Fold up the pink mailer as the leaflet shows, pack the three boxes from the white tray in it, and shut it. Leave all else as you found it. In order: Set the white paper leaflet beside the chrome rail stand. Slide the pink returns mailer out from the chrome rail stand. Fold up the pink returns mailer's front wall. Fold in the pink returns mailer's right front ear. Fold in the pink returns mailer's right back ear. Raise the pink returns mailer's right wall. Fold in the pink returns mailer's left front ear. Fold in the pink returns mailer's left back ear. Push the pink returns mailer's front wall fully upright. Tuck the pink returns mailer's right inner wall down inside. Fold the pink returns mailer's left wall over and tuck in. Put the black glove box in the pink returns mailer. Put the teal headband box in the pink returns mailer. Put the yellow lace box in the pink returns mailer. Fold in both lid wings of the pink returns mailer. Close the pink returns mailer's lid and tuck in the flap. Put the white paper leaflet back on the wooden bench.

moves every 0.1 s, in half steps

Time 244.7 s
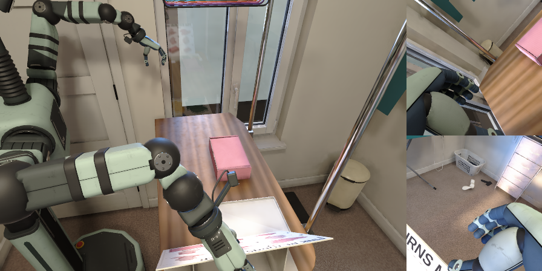C537 R521620310541587529537513408044t513511604i517568605m503568605r490568602e428569308 L447596512501600500402500478057t513496605i518426605m503426605r490425602e353543499

hold
hold
R504514510
R506530519
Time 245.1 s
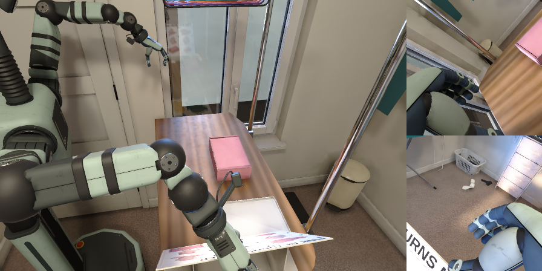C537 R523622311540587529537513408044t513511604i517568605m503568605r490568602e429569309 L449596513500600500402500478057t513496605i518426605m503426605r490425602e353543499

R511536525502498499500
R512536526t500502500i500498500m500498500r500498500
R511536525t500505500i500495500m500495500r500495500
R507536526
